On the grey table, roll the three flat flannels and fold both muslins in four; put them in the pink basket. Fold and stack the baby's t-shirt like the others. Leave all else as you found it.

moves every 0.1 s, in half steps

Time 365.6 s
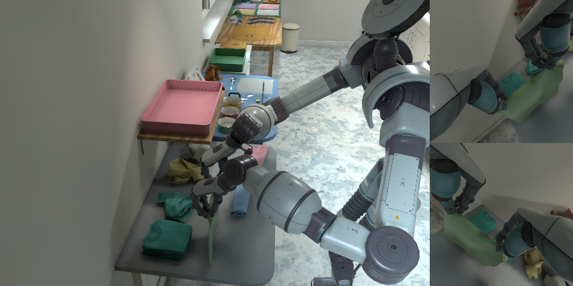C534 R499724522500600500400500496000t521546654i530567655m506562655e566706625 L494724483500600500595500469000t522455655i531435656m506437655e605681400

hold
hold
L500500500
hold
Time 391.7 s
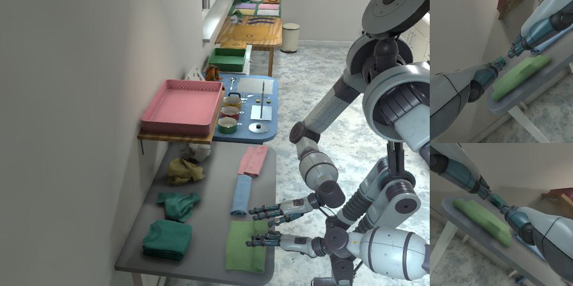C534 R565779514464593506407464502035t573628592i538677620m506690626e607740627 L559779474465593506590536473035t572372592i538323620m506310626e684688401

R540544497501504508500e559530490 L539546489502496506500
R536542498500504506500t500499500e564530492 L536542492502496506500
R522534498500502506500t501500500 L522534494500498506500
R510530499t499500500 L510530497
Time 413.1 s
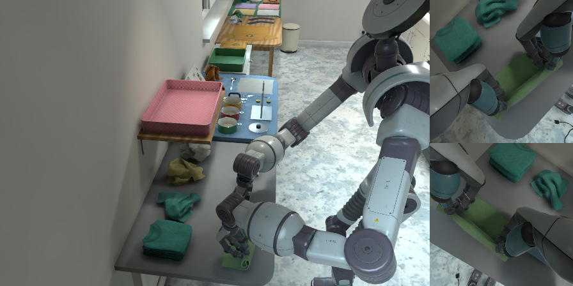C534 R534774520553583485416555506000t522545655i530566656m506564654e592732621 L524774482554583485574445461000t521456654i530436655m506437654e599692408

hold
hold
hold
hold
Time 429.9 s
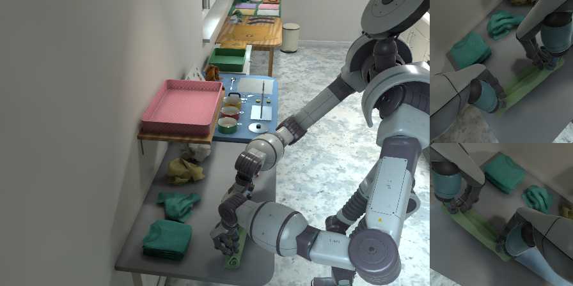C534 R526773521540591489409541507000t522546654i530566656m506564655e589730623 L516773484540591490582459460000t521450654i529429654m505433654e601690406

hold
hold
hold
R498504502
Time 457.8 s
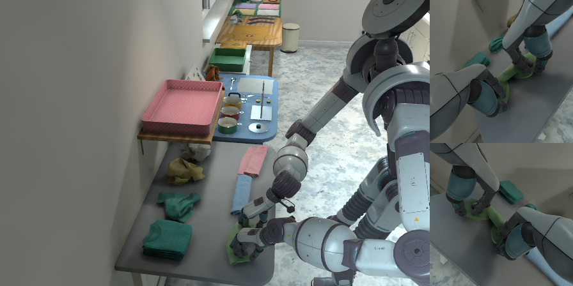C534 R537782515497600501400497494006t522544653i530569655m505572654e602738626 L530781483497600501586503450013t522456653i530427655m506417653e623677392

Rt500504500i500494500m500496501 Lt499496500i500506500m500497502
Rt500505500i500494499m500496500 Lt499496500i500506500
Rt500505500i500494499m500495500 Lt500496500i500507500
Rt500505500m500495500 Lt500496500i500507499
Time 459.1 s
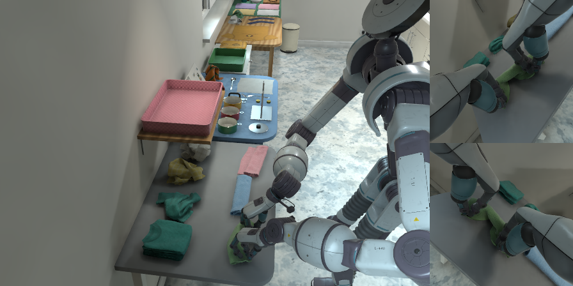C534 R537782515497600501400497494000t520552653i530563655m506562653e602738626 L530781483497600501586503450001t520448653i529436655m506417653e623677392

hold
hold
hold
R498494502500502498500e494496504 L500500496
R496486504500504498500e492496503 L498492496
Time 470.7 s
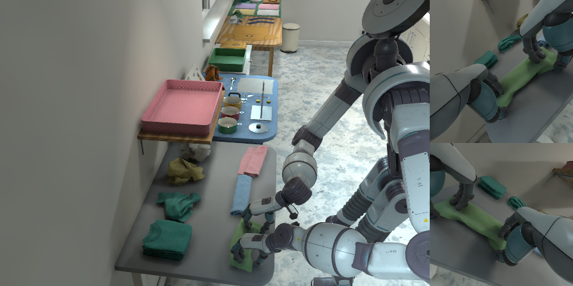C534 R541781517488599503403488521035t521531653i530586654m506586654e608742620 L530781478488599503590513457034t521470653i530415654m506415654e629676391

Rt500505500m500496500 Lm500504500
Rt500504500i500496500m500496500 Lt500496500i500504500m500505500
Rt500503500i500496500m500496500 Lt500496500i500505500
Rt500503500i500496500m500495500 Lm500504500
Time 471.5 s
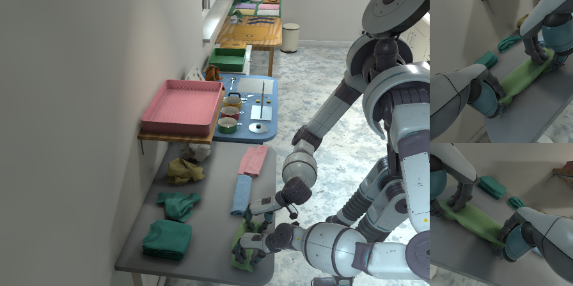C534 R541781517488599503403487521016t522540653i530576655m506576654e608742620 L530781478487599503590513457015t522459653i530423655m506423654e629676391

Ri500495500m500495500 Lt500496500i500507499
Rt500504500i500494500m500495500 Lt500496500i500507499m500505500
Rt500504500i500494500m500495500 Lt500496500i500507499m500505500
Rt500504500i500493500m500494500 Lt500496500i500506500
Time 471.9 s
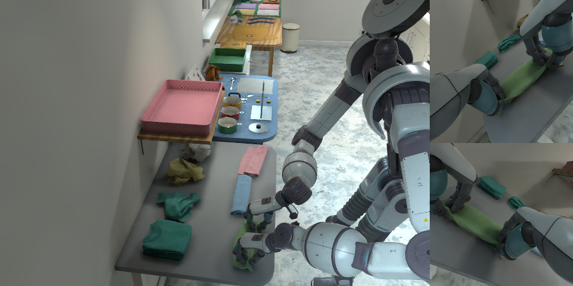C534 R541781517488599503403487521005t522544653i530570655m506570655e608742620 L530781478487599503590513457005t522454653i530429655m506428654e629676391

Rt499504500i500493499m500494499 Lt499495500i500506500m499500500
Rt499505500i500492499m500494500 Lt499494500i500501499m500499500
Rt499506500i500494499m500494500 Lt500493499
Rt500502499i500497499m500494499 Lt500496498i500507498m500501500
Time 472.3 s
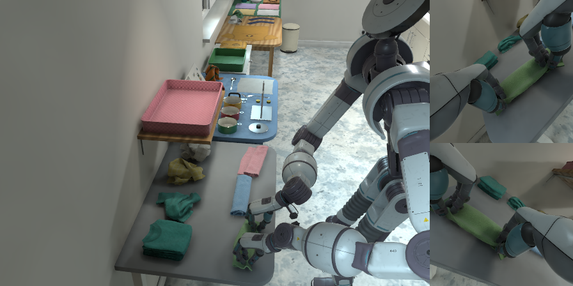C534 R541781517488599503403487521000t522545655i530566656m505565656e608742620 L530781478488599503590513457003t521451654i530429655m506427654e629676391

Rt500509497i500492497m500496498 Lt501494497i500511498m500503499
Rt500514496i499491497m501496498 Lt501490497i499513497m500504499
Rt501517496i499491497m501496498
hold
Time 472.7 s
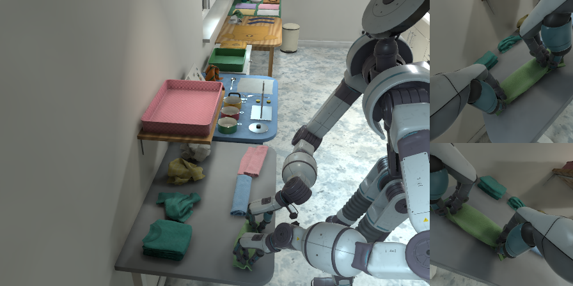C534 R541781517488599503403487521000t522544655i530564655m506563655e608742620 L530781478488599503590513457001t521452654i530432656m506429654e629676391

hold
hold
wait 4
R498498500500500498500 L500502496
R496492500500498498500 L498496496500500496500
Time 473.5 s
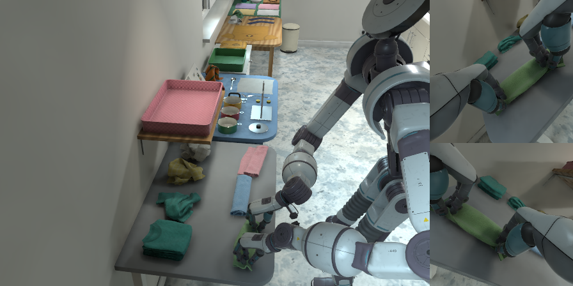C534 R541781517488599503403488521000t522545655i530565655m506563655e608742620 L530781478488599503590513457001t521452654i530432656m506429654e629675391

R496488500500498498500 L496492496
R496486502500498496500 L494486496498500496500
R496482502500496496500 L496480498498500496500m500501500
R494476502500496496500e484492507 L494474500498500496500
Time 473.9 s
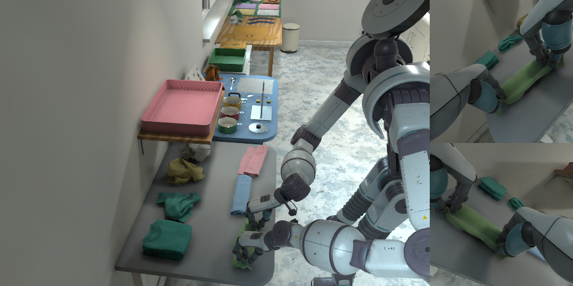C534 R540778517490599503402490519000t522545655i530565656m506562655e607742621 L529778477490599503590510457000t521452654i530432656m506431654e627672390

R496474502500496494500e484490507 L496474500500500494500
R496472502498496494500e486492505 L496476500500500494500t502489496i500511496
R494474500498494494500 L494474500498500494500
R496478502 L498478502
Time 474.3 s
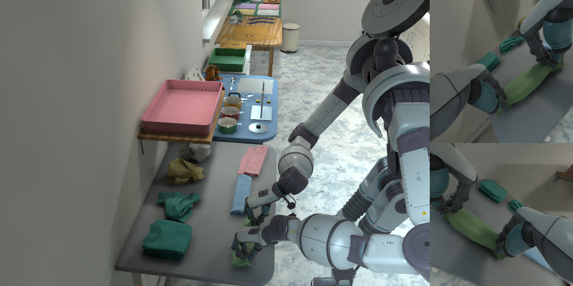C534 R540772518494600502401494516000t522545655i530565656m506562655e604740622 L529773477494600502590506457000t521452654i530433656m506431654e625668389

R496484500500496498500 L498482500
R500494500 L500494500500500498500t501488497
hold
hold
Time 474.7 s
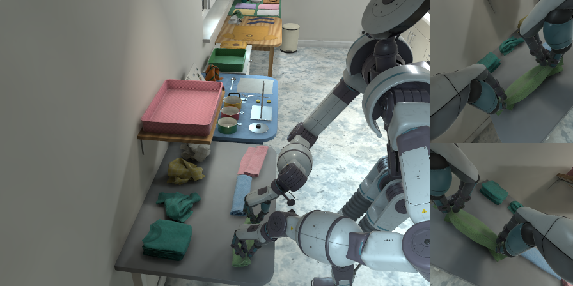C534 R539770518495600501401494514000t522545655i530565656m506562655e603739622 L528770478495600501590505457000t521452654i530432656m506431654e624666389

hold
hold
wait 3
R496480504500496498500 L498480500500498500500
R493460509500492498500 L498460500500496498500
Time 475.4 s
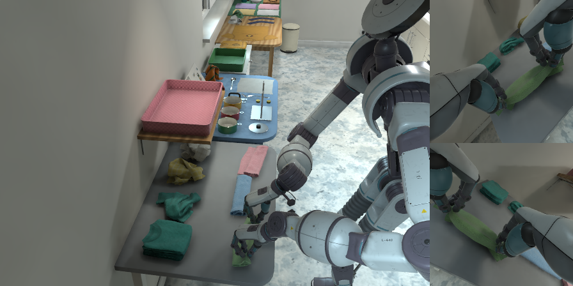C534 R539769518495600501401495513000t522545655i530565656m506562655e603739622 L528770478495600501590505458000t521452654i530432656m506431654e624666389

R491444511500490498500e475482514 L496444500500494498500
R493448511500490498500e475482514 L498448500500494498500
R491448509500490498500e475482512 L496448500500494498500
R491450509500490498500e477482510 L498450498500494498500
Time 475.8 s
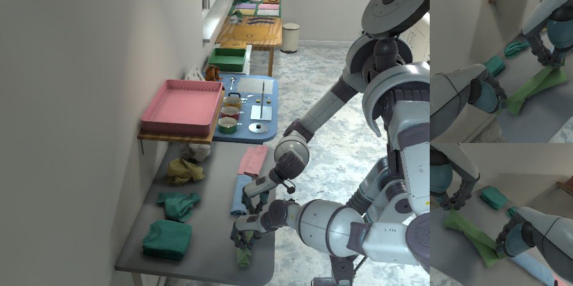C534 R537758520496600501400496506000t522545655i530565656m506562654e598736625 L528758478496600501592504461000t521452654i531432656m506431654e623658387

R491448509500492496500e476482508 L498450496498494498500
R491450509500494496500 L500450494498494496500
R490450507500494496500 L500450494498494496500
R492452505500492496500 L500450494500494496500
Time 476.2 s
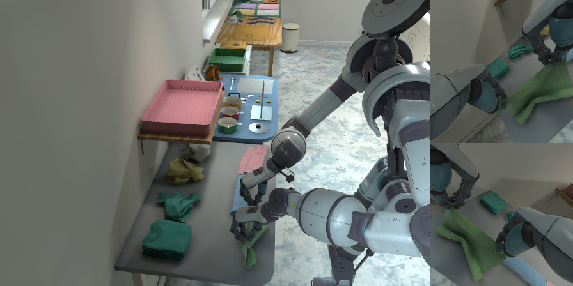C534 R536748521498600500400498501000t522545655i530565656m506562654e594733625 L528748478498600500594502465000t521452654i531432656m506431654e622650386

R492452505502492496500 L502452494500494496500
R494452504 L501452492498494496500
R496452504500496498500e476482496 L501454492498496498500
R500454504e478484496 L502454496
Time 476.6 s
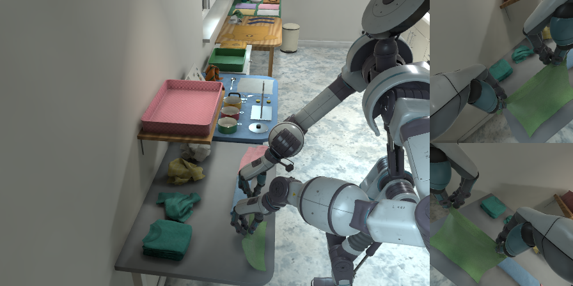C534 R535738521500600500400500497000t522545655i530565656m506562654e589730624 L528738477500600500595500469000t521452654i531432656m506431654e621641385

R502454504e477484492 L502454496
R504454502 L502454496
R502456502 L502456494
R502460502 L502458494
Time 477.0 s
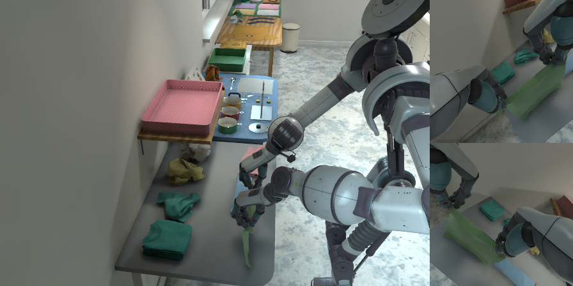C534 R535729521500600499400500496000t522545655i530565656m506562654e585727622 L529729477500600500595500469000t521452654i531432656m506431654e622631385

R502472502 L502474496
L500490496
R500500504
hold
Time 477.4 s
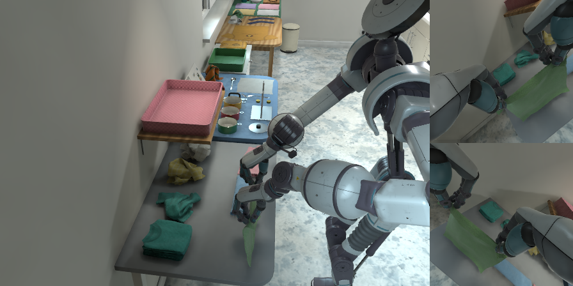C534 R536725521500600500400500496000t522545655i530565656m506562654e584726621 L529726477500600500595500469000t521452654i531432656m506431654e622627386

hold
hold
hold
hold
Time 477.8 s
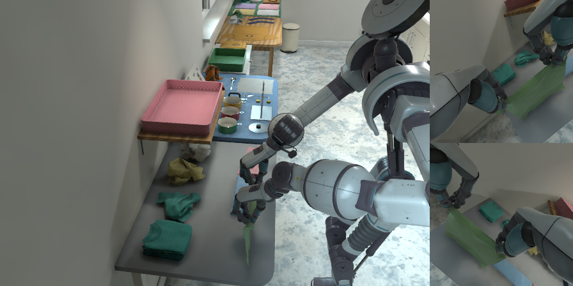C534 R536725521500600500400500496000t522545655i530565656m506562654e584726621 L529725477500600500595500469000t521452654i531432656m506431654e622627386

L500502496
hold
hold
hold
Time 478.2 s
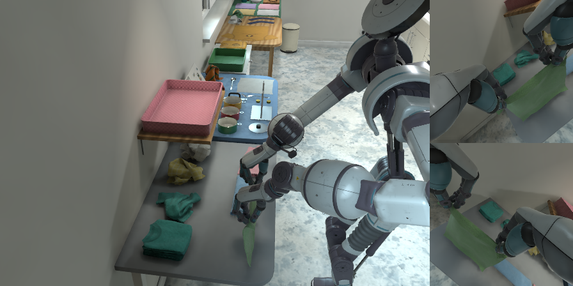C534 R536725521500600500400500496000t522545655i530565656m506562654e584726621 L529725477500600500595500469000t521452654i531432656m506431654e622627386

hold
hold
hold
hold
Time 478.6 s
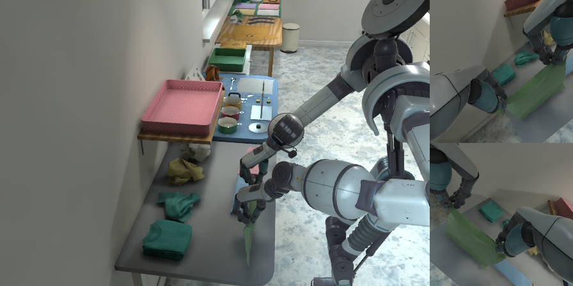C534 R536725521500600500400500496000t522545655i530565656m506562654e584726621 L529725477500600500595500469000t521452654i531432656m506431654e622627386

hold
hold
hold
R496512504 L496512496
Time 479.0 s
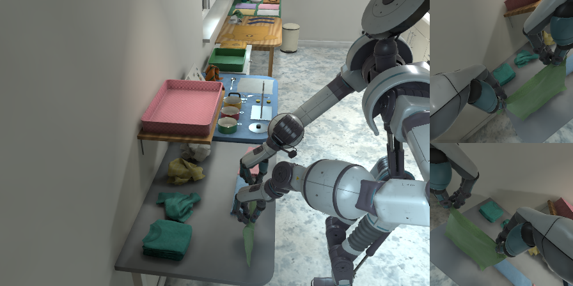C534 R536725521500600500400500496000t522545655i530565656m506562654e584726621 L529725477500600500595500469000t521452654i531432656m506431654e622627386

R494524504 L494524496
R492532505 L492532497
R490530505 L490530497
R482528505 L482530497
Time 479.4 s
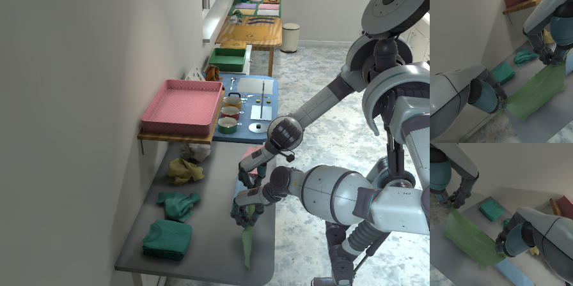C534 R534730521500600500400500496000t522545655i530565656m506562654e586727622 L528730477500600500595500469000t521452654i531432656m506431654e622634385

R474530508e501498514 L472530500
R468530508e499496514 L466530500
R464532508e501496514 L464530500
R461538511e505500514 L462538501
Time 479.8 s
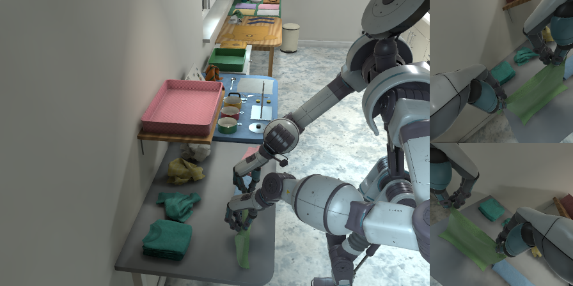C534 R528736522500600500400500496000t522545655i530565656m506562654e586727624 L522736478500600500595500469000t521452654i531432656m506431654e621649386

R459548511e507502516 L458548501
R457554511500502502500e507504516 L456554501
R455554511 L454554501498498504500e485576521
R455554511500500502500 L456556501e484570523
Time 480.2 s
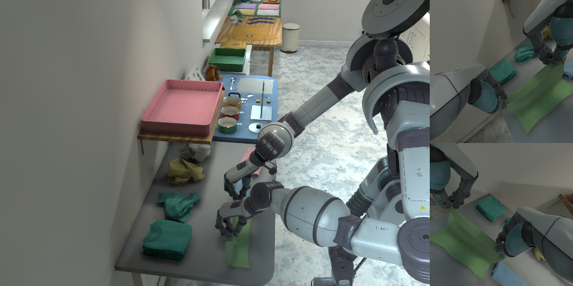C534 R520745523500600500400500497000t522545655i530565656m506562654e587727626 L514746479500600501595500469000t521451654i531432656m506431654e618666390

R457554511 L456554503e484570525
R457554511500500504500 L456554501
R457554511 L454554501500500502500
R457556513 L454554501
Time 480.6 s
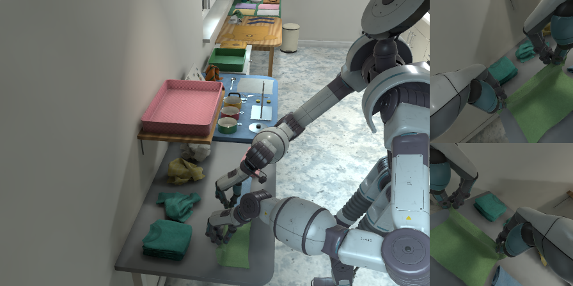C534 R511756524499600500400499497000t522545655i530565656m506562654e587728627 L505756480499600501595501469000t521451654i531432656m506431654e614680396

R455556513500500502500 L456556501498500504500
R455556513 L456554501
R457554511500500504500e498496502 L456554501
R457554511 L456554501
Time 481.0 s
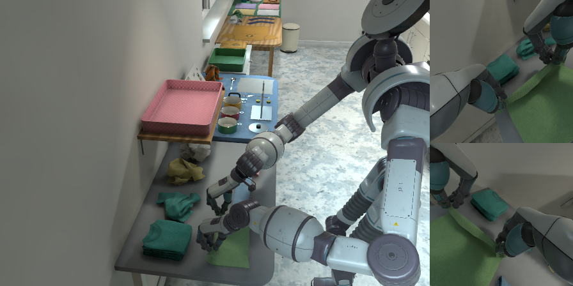C534 R502766525498600500400498497000t522545655i530565656m506562654e587728626 L496767482498600501595502469000t521451654i531432656m506431654e610691402

R459552513 L458552501500500504500
R473542510500500504500 L472540500500500506500
R488526507501500508500 L488526497499500508500
R498516504501500510500 L498516494499500508500
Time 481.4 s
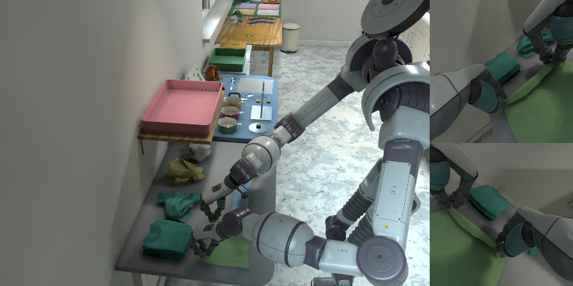C534 R496774526495600500400495496000t522545655i530565656m506562654e588728625 L490775482495600501595505469000t521451654i531432656m506431654e608698407

R500514506503500508500 L502514496501500508500
R500512506 L500512496
hold
hold
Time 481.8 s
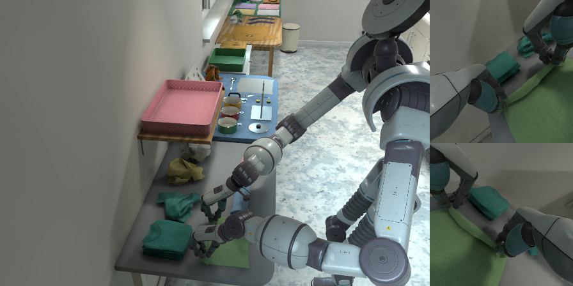C534 R496776526492600501400492496000t522545655i530565656m506562654e589729625 L490776483492600502595509469000t521451654i531432656m506431654e610699407

L500502494498500500500
hold
R500504506 L500502494
R498508506 L498506494
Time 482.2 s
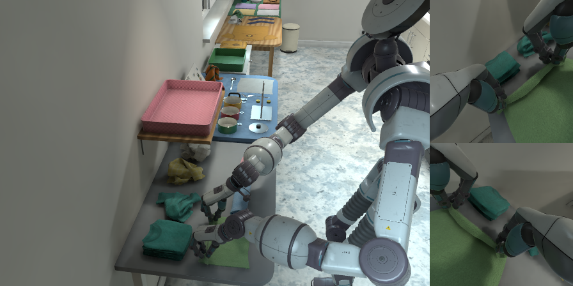C534 R496776526492600501400492496000t522545655i530565656m506562654e589729625 L490776483492600502595508469000t521451654i531432656m506431654e610699407

R498512506500500498500 L498512494498500498500
R498514506 L498514494
R498514506 L498512494498500498500
hold
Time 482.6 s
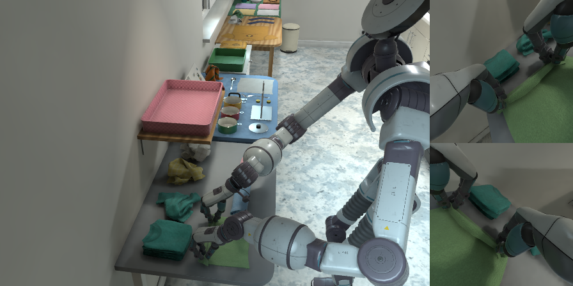C534 R496778526493600501400493496000t522545655i530565656m506562654e589730625 L490779483493600501595507469000t521451654i531432656m506431654e609700408

hold
hold
Rt500514496i500490497m500498499 Lt501490497i499511497
Rt500509497i500496498m500503499 Lt501495498i499505498m500499500
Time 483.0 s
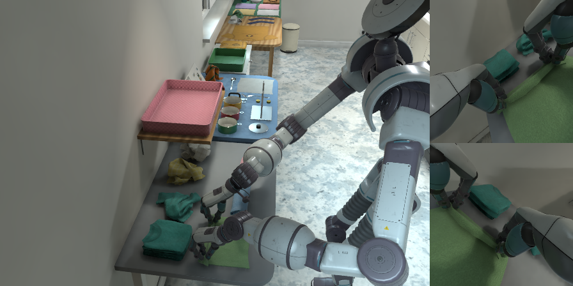C534 R496778526493600501400493496000t522545655i531565656m506562654e589730625 L490779482493600501595507469000t521452654i531432656m506431654e609700408

Rt499500498i500508501m500509500 Lt500503499i499498499m500496501
Rt499496498i499504498m500512500 Lt500507499i499493498m500494500
Ri499511499m500510501 Lt500508500i499493499
R500500500500500498500t500496500i500511498 L500502500t500506500i500494499m500497500
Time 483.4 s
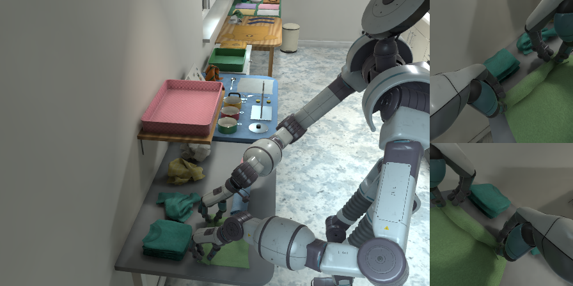C534 R496779527493600501400493496011t521541653i530572654m506575654e589730626 L489779482493600501595507469013t521459653i530425655m506425654e609700408

Ri500507500 Lt500502500i500498500
Rt500499500i500501500
hold
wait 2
R498490500500500496500t500501500 L498488502500500494500
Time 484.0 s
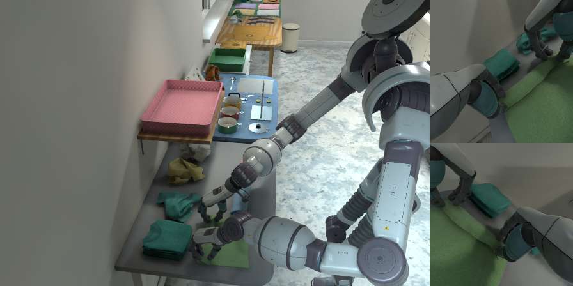C534 R496779527494600501400494496015t522540653i530575654m506575655e589730625 L490779482493600501595507469015t521460653i530424655m506424654e609700408

R494480500499500490500 L494480502499500488500
R490478501499500488500 L491480509499500486500
R488490501497500488500e479484493 L491492517499500488500
R488498501497500488500 L492496523499498490500
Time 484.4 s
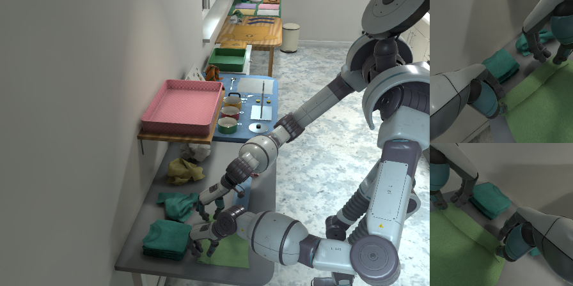C534 R494776527502600500400502496014t522541653i530575654m506575655e586727624 L488776484502600500595499469015t521460653i530424655m506424654e605699409

R486494501499500490500 L490494523499500490500
R488494501499500490500 L490496523497500490500
R488496501499500490500 L489496521497500490500
R490498501 L493498515
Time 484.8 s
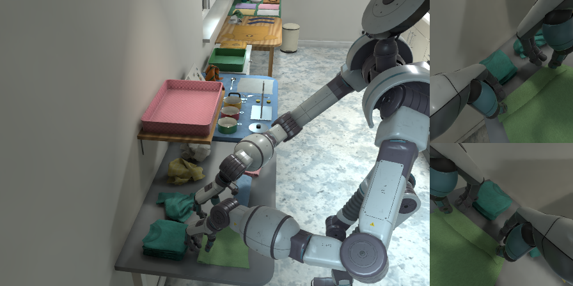C534 R492775527509600499400509496014t522541653i530575654m506575655e583725622 L487775489508600499595492469015t521460653i530424655m506424654e599701414

hold
hold
hold
hold
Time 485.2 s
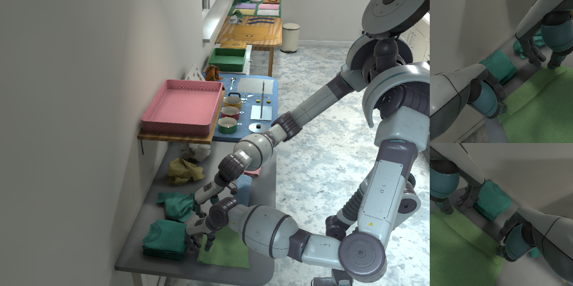C534 R492774527509600499400509496014t522541653i530575654m506575655e583724622 L486775489509600499595491469015t521460653i530424655m506424654e599701414

L500500500
R498504500 L498502500500500498500
R496506500500500498500 L496506500
R494508498498500496500 L494508498500500496500
